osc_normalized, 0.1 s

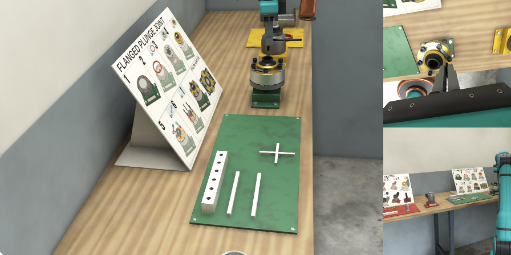R 603 -541 967, -2 0 -100, -3 -100 0, 5. Camera 655 687 1427, 13 -85 -51, -99 -11 -8

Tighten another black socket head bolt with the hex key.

[0.000, 0.000, 0.000, 0.000, 0.000, 0.000, 1.00]
